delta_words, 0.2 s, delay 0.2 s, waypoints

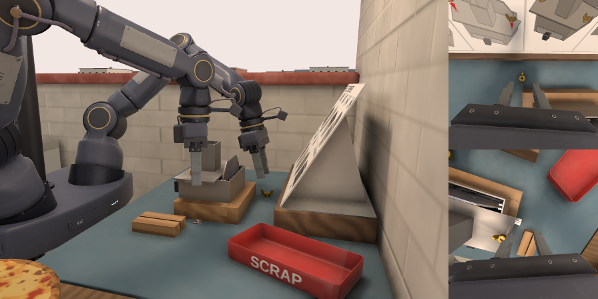R -61 198 696, 1 100 0, 10 0 -99, 44. L 109 242 895, 23 97 -9, -36 0 -93, 40. Camera 1154, 0 20 98, 100 -1 0

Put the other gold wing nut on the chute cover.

R left 30 away 20 tipaway 0 close 1 L right 0
